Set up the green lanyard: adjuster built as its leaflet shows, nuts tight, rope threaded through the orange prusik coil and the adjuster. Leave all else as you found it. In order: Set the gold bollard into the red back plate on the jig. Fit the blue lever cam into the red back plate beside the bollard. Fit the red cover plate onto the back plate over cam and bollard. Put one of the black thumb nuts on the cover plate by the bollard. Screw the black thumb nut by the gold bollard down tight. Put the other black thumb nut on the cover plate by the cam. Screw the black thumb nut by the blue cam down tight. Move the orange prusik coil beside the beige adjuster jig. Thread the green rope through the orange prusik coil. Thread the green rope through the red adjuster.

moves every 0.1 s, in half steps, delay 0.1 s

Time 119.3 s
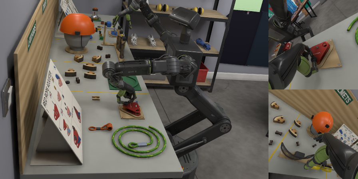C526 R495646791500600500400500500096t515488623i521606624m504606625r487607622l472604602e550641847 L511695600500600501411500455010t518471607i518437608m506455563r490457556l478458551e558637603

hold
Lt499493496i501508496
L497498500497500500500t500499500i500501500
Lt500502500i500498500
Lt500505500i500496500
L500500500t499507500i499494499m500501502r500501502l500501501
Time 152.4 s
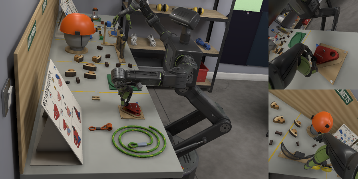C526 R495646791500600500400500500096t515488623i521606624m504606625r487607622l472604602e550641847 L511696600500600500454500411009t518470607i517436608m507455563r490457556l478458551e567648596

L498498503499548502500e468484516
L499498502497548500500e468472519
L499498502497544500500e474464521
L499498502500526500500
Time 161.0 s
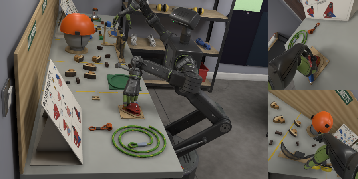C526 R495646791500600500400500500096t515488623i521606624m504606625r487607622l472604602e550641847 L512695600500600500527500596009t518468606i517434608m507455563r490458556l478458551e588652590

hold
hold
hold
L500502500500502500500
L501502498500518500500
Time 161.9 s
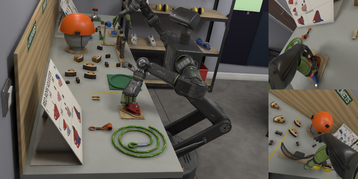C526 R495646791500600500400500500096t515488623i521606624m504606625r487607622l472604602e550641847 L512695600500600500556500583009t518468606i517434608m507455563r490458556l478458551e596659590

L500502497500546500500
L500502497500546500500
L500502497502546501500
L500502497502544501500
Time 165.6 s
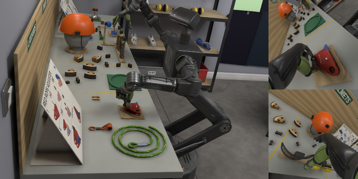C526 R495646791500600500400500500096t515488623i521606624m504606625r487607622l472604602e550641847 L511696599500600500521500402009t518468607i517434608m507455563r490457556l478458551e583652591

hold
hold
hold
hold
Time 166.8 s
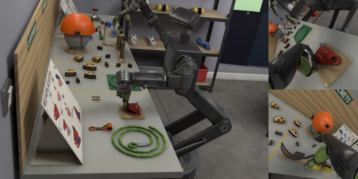C526 R495646791500600500400500500096t515488623i521606624m504606625r487607622l472604602e550641847 L511696600500600500482500402009t519468607i520434608m507455563r490457556l478458551e573648594

L502498501498528499500
L503498500498526499500
L503498500500518500500
hold
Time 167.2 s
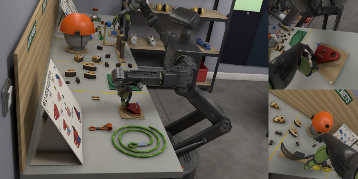C526 R495646791500600500400500500096t515488623i521606624m504606625r487607622l472604602e550641847 L510696600500600499463499407009t520468607i520434608m507455563r490457556l478458551e569647595

hold
L503498500500512500500
L503498500500524500500
L503500500500528500500
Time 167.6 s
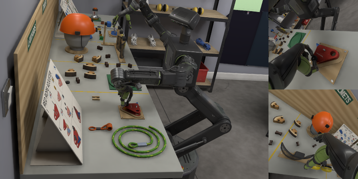C526 R495646791500600500400500500096t515488623i521606624m504606625r487607622l472604602e550641847 L511696600500600500456500410009t520468607i520434608m507455563r490457556l478458551e567647596

L503500500500528500500
L503500500499528502500e484490508
L503500500499528502500
L503500500498528499500
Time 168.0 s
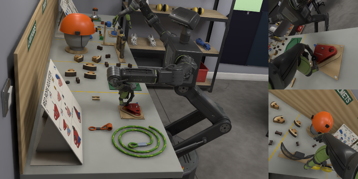C526 R495646791500600500400500500096t515488623i521606624m504606625r487607622l472604602e550641847 L510696600499600500439500421009t521468607i520434608m507455563r490457556l478458551e564645598

L503500500498528499500t498483490i501518488e483480512
L503500500500530500500
L503500500500528500500e486478512
L501500498500518500500
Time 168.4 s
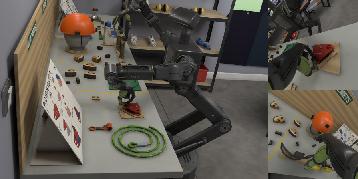C526 R495646791500600500400500500096t515488623i521606624m504606625r487607622l472604602e550641847 L511696600500600500424500435009t521468607i519434608m507455563r490457556l478458551e561642600

hold
hold
hold
Lt498491496i501510495
Lt500501500i500501500
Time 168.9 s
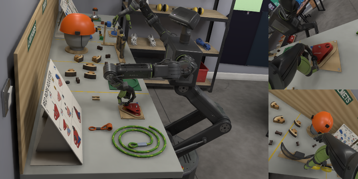C526 R495646791500600500400500500096t515488623i521606624m504606625r487607622l472604602e550641847 L511696600500600500421500438009t521468607i518434608m507455563r490457556l478458551e560641600

Lt500502500i500498500
Lt500505501i500496500
Lt499507500i500494500m500501503r500501502l500501501
Lt497507500i499494500m500501507r500500504l501503503
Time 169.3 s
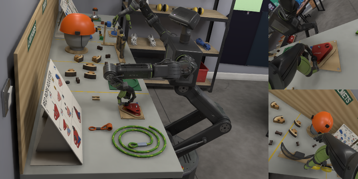C526 R495646791500600500400500500096t515488623i521606624m504606625r487607622l472604602e550641847 L511696600500600500421500439015t521473607i518430608m507455563r490457556l478458551e560641600

L502498501t497504500i499498500m500501508r500501504l500501504
Lt497502500m500501507r500503504l500501503
L500484503i499502500m500500505r500503504l500501505e500482507
L499458504r500502504e496454519
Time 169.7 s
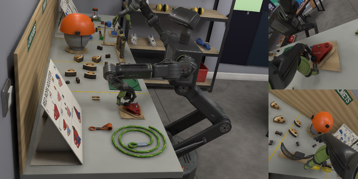C526 R495646791500600500400500500096t515488623i521606624m504606625r487607622l472604602e550641847 L511695600500600500421500439019t518477607i517428608m507457572r490460562l478460556e560640601

L484444515500488500500t499502500i500499500r500500502l501501504e484454525
L454450535500464500500r500500502e469484524
L429468552500446500500m500500501e460514520
L419480559501436498500r500500502e457526518
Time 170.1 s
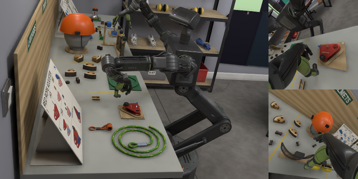C526 R495646791500600500400500500096t515488623i521606624m504606625r487607622l472604602e550641847 L502686607500600499437499423022t517479607i517428608m507456574r490461565l479461559e554635606

L415484561501434498500r500499501e460526517
L413484563500432500500e466524515
L412486564500432500500e472518517
L414488565502432501500e476512515
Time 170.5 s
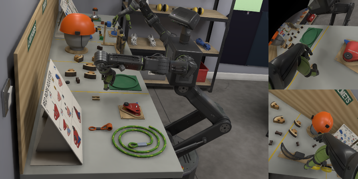C526 R494646791500600500400500500096t515488623i521606624m504606625r487607622l472604602e550641847 L485683618501600499475500403022t517479607i517427608m507456574r490460566l479461559e548639609

L411492566502432501500e479510514
L412496564500432500500e482514514
L412500564500430500500e481506516
L412504564500430500500e482496521
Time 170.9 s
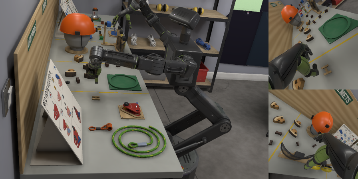C526 R495646791500600500400500500096t515488623i521606624m504606625r487607622l472604602e550641847 L463683634501600500531500405022t517479607i517427608m507456574r490460566l479461559e541642614

L411506566499432502500e476488529
L411510566499432502500e473488537
L412514564500432500500e467488548
L411516563502432501500e459486562
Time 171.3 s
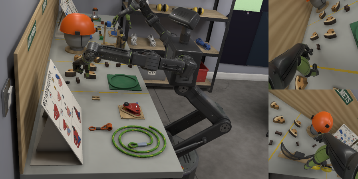C526 R495646791500600500400500500096t515488623i521606624m504606625r487607622l472604602e550641847 L444685648501600500573499431022t517479607i517427608m507456574r490460566l479461559e534640623

L411516563499432502500
L411516563497432500500
L431512549499446502500
L466506525
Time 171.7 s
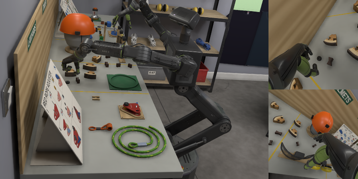C526 R494646791500600500400500500096t515488623i521606624m504606625r487607622l472604602e550641847 L427688661501600500595499470022t517479607i517427608m507456574r490460566l479461559e524639641

L493500502500492503500
hold
L504498495499500502500
hold
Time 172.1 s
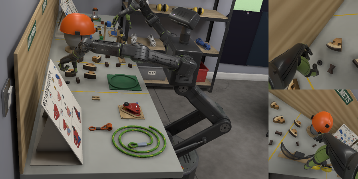C526 R495646791500600500400500500096t515488623i521606624m504606625r487607622l472604602e550641847 L425689661500600500596500473022t517479607i517427608m507456574r490460566l479461559e523639642

hold
L502528494500498500500
L503554490
L503556490
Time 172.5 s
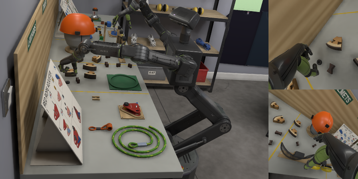C526 R495646791500600499400500500096t515488623i521606624m504606625r487607622l472604602e550641847 L426695660500600500597500474022t517479607i517427608m507456574r490460566l479461559e523641640

L500538493
L502532497
L503530500
L503520500
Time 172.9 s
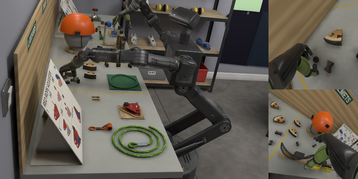C526 R494646791500600499400500500096t515488623i521606624m504606625r487607622l472604602e550641847 L425702659500600500597500474022t517479607i517427608m507456574r490460566l479461559e523644639

hold
hold
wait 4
L504496498
hold
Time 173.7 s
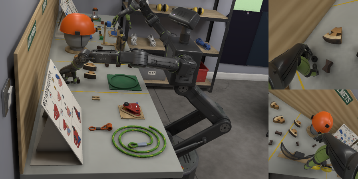C526 R494646791500600499400500500096t515488623i521606624m504606625r487607622l472604602e550641847 L426704659500600500597500474022t517479607i517427608m507456574r490460566l479461559e523646639

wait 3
L501500498
hold
L503502500
Lt500495500i500505500
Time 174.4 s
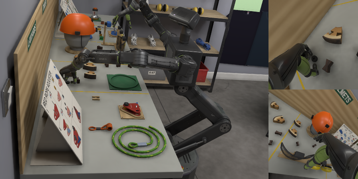C526 R495646791500600500400500500096t515488623i521606624m504606625r487607622l472604602e550641847 L426704659500600500597500474022t517479607i517427608m507456574r490460566l479461559e523646639

hold
Li500505500
Li501505500
Lt501499500i501505500
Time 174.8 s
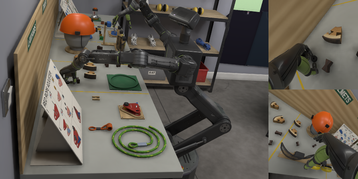C526 R495646791500600500400500500096t515488623i521606624m504606625r487607622l472604602e550641847 L426704659500600500597500474015t517474607i517433608m507456574r490460566l479461559e523646639

Lt500503500i501505500
Li501505500
Li500505500
Li500505500
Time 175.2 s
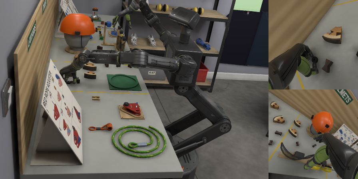C526 R495646791500600500400500500096t515488623i521606624m504606625r487607622l472604602e550641847 L426704659500600500597500474013t517476607i518438608m507456574r490460566l479461559e523646639

Li500505500
hold
L501500498t500496499i500502498m500500499
Lt501494498i501503497m500500497r500500497l500499498
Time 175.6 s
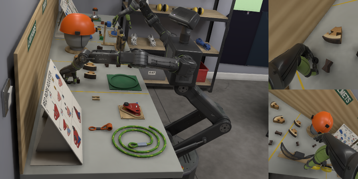C526 R495646791500600499400500500096t515488623i521606624m504606625r487607622l472604602e550641847 L426704659500600500597500474013t517477607i518443609m507456574r490460566l479461559e523646639

Lt500493497i501505496l501500497
Lm500500497l501500497
L503502500i502508496m500500497r500500497l501499497
Lt500495497i502509495m500500497l500500497
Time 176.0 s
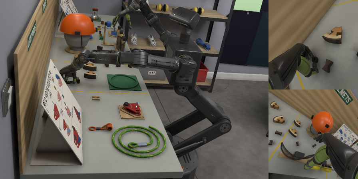C526 R495646791500600499400500500096t515488623i521606624m504606625r487607622l472604602e550641847 L426704659500600500597500474011t518474607i518440609m507456571r491460563l479461557e523646639

Li502510495m500500497r500500497l500500498
Lm500500497r499500497l500500498
Lt499495497m500500497l500499498
Lm500500497r500499497l500499498
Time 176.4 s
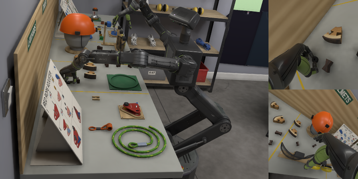C526 R495646791500600499400500500096t515488623i521606624m504606625r487607622l472604602e550641847 L426704659500600500597500474010t518473607i518439609m507456567r490460560l479461554e523646639

L503502500
Lm500499497l500499499
L501496498r499499499l500499499
L503486500
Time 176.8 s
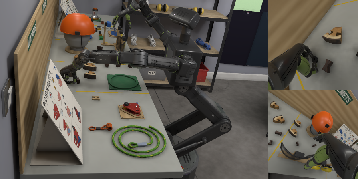C526 R495646791500600500400500500096t515488623i521606624m504606625r487607622l472604602e550641847 L426704659500600500597500474010t518472608i518439609m507456564r490459557l478459552e523646639

L503462500
L503430500r500498499
L508414499500496500500
L519414502500492500500
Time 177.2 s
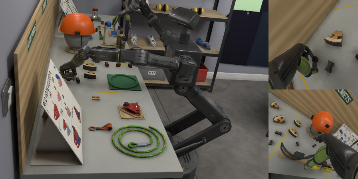C526 R494646791500600500400500500096t515488623i521606624m504606625r487607622l472604602e550641847 L426694659500600500597500474010t518472608i518439609m507455563r490458556l478459551e524641639

L533428502498476499500e529430492
L549452504498454499500e542408494
L564468505500438497500
L574476505500430497500e547416510
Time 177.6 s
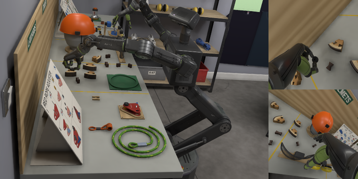C526 R495646791500600500400500500096t515488623i521606624m504606625r487607622l472604602e550641847 L433681660500600499600500498010t518472608i518439609m507455563r490457556l478459551e533623638

L578476506500426497500e540440507
L581480505498424499500e529464502
L582482504498422499500e517484498
L582484504498422499500e504500495
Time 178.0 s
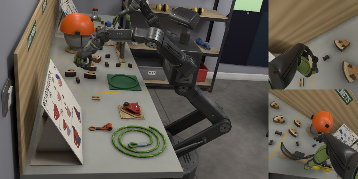C526 R495646791500600499400500500096t515488623i521606624m504606625r487607622l472604602e550641847 L450677662500600499587501550010t518472608i518439609m507455563r490457556l478459551e540613638

L582486507500422497500e498500503
L584490508500422497500
L584492508500422497500
L583496509498424496500
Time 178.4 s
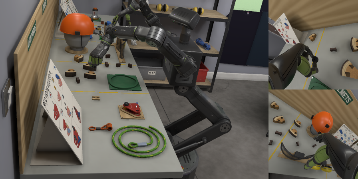C526 R494646791500600500400500500096t515488623i521606624m504606625r487607622l472604602e550641847 L467674663499600499546501589010t518472608i518439609m507455563r490457556l478459551e540611640

L584500508499422494500
L584500508501422496500e500488523
L577500507500430497500e504488518
L546500505500458497500e502494511
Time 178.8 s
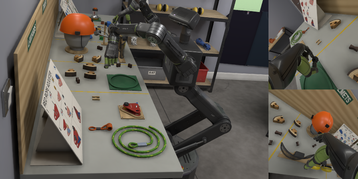C526 R494646791500600499400500500096t515488623i521606624m504606625r487607622l472604602e550641847 L484674664499600499491501600010t518472608i518439609m507455563r490457556l478459551e541608645

L518500503
hold
hold
L501498498501500498500
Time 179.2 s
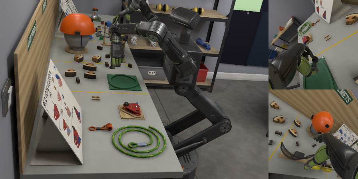C526 R494646791500600499400500500096t515488623i521606624m504606625r487607622l472604602e550641847 L488674665500600498479502598010t518472608i518439609m507455563r490457556l478459551e541608645

hold
B499504501
Lt498496496i502511494l500499500 B495515505
B490529509
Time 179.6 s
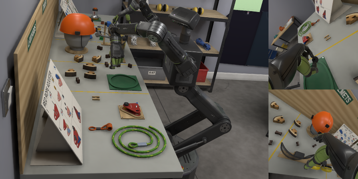C526 R494647791500600499400500500096t515488623i521606624m504606625r487607622l472604602e550641844 L488674664501600498479502598010t518472608i518439609m507455563r490457556l478459551e542608643

B485542513
B482551516
B481555518
B481554517
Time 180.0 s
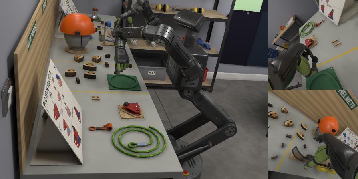C526 R501646767500600500400500495096t515488623i521606624m504606625r487607622l472604602e554641822 L500674640501600499475501597010t517472607i518439609m507455563r490457556l478458551e556608620

B483549515
B486540513
L500498506 B490527509
B495513504
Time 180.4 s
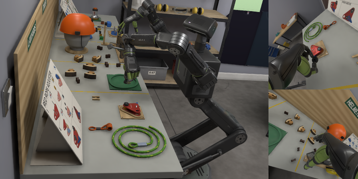C526 R507646745500600500400500492096t515488623i521606624m504606625r487607622l472604602e557641806 L511674619501600499471501596010t517472607i518439609m507455563r490457556l478458551e565608605

hold
hold
hold
hold
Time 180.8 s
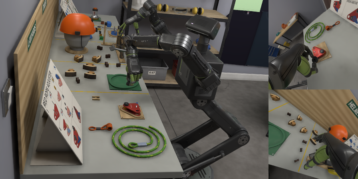C526 R508646743500600499400500491096t515488623i521606624m504606625r487607622l472604602e559641803 L513674617501600499470502595010t517472607i518439609m507455563r490457556l478458551e567608602

hold
hold
hold
hold
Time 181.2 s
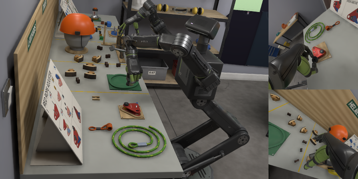C526 R508646742500600500400500491096t515488623i521606624m504606625r487607622l472604602e558641803 L513675616501600499470501595010t517472607i518439609m507455563r490457556l478458551e568608601

L517512472500492500500
L534528444501484501500
L540538434501480501500
L538540437501482501500
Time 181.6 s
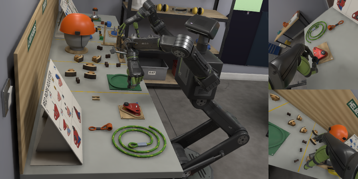C526 R508646743500600499400500491096t515488623i521606624m504606625r487607622l472604602e558641803 L517679609501600499463501593010t517472607i518439609m507455563r490457556l478458551e571609594

L535544443500482500500
L531546450500484500500
L521528468500490500500
Le504498498
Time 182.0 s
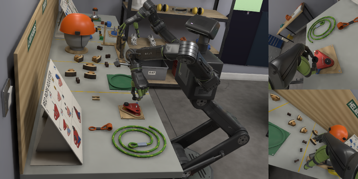C526 R508646742500600500400500491096t515488623i521606624m504606625r487607622l472604602e558641803 L524688598500600500452500588010t517472607i518439609m507455563r490457556l478458551e574613586

L503498500
L501498501
hold
L504502498
